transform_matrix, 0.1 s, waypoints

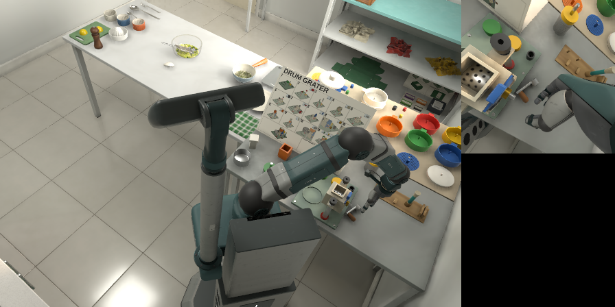R 87 -502 956, -35 51 -79, 46 -64 -62, 18, tips 15 23 124, 15 69 126, 6 44 74. Base. Camera -472 267 2150, 60 -19 -78, -21 -98 7
matrix: 0.819 0.457 -0.347 0.087 0.574 -0.639 0.513 -0.502 0.013 -0.619 -0.785 0.956; gripper: 0.018; thumb: 0.015 0.023 0.124; index: 0.015 0.069 0.126; middle: 0.006 0.044 0.074
base: 0.000 0.000 0.000

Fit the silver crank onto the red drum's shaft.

matrix: 0.820 0.456 -0.346 0.084 0.572 -0.640 0.513 -0.506 0.012 -0.618 -0.786 0.957; gripper: 0.024; thumb: 0.015 0.020 0.124; index: 0.014 0.074 0.126; middle: 0.006 0.044 0.075
